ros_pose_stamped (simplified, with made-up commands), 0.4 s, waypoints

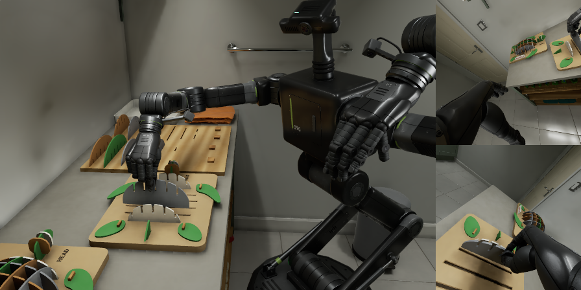R 625 31 909, 4 7 -100, 58 81 8, 0, tips 15 38 125, 16 53 126, 6 44 68, -10 41 61, -21 40 55. L 378 472 1109, 0 0 -100, -100 0 0, 96, tips 15 12 123, 21 -106 124, 4 -106 125, -13 -107 122, -28 -104 102. Base. Camera 818 863 1362, -39 -84 -38, -90 43 -1
right_pose: {position: {x: 0.6249, y: 0.0313, z: 0.9089}, orientation: {x: 0.303, y: 0.952, z: 0.040, w: 0.007}}
right_gripper: {position: 0.0000}
right_thumb: {thumb_x: 0.0153, thumb_y: 0.0377, thumb_z: 0.1246}
right_index: {index_x: 0.0163, index_y: 0.0532, index_z: 0.1257}
right_middle: {middle_x: 0.0064, middle_y: 0.0438, middle_z: 0.0679}
right_ring: {ring_x: -0.0097, ring_y: 0.0411, ring_z: 0.0610}
right_little: {little_x: -0.0210, little_y: 0.0402, little_z: 0.0551}
left_pose: {position: {x: 0.3778, y: 0.4721, z: 1.1091}, orientation: {x: 0.707, y: -0.707, z: 0.000, w: 0.001}}
left_gripper: {position: 0.0960}
left_thumb: {thumb_x: 0.0150, thumb_y: 0.0120, thumb_z: 0.1231}
left_index: {index_x: 0.0211, index_y: -0.1056, index_z: 0.1242}
left_middle: {middle_x: 0.0040, middle_y: -0.1062, middle_z: 0.1253}
left_ring: {ring_x: -0.0126, ring_y: -0.1069, ring_z: 0.1215}
left_little: {little_x: -0.0282, little_y: -0.1044, little_z: 0.1022}
base: {forward: 0.0000, left: 0.0000, turn_left: 0.000}

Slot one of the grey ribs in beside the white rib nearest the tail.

right_pose: {position: {x: 0.6248, y: 0.0308, z: 0.8928}, orientation: {x: 0.308, y: 0.951, z: 0.038, w: 0.003}}
right_thumb: {thumb_x: 0.0150, thumb_y: 0.0417, thumb_z: 0.1235}
right_index: {index_x: 0.0165, index_y: 0.0498, index_z: 0.1248}
right_middle: {middle_x: 0.0064, middle_y: 0.0438, middle_z: 0.0686}
right_ring: {ring_x: -0.0098, ring_y: 0.0409, ring_z: 0.0611}
right_little: {little_x: -0.0206, little_y: 0.0403, little_z: 0.0550}
left_pose: {position: {x: 0.3777, y: 0.4721, z: 1.1089}, orientation: {x: 0.707, y: -0.707, z: 0.000, w: 0.001}}
base: {forward: 0.0001, left: 0.0001, turn_left: 0.000}
